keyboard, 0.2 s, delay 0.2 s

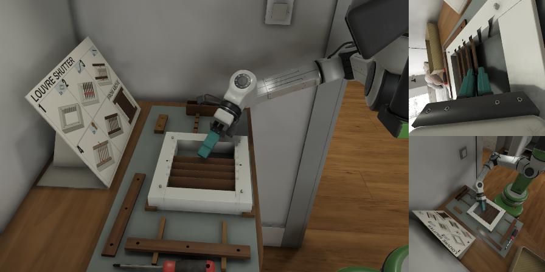R 12 562 752, -50 62 -60, 4 71 70, 12. Base. Camera 617, 1 56 83, 100 -2 0

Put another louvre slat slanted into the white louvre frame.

> d3 r12 w35 i5 l1 z9
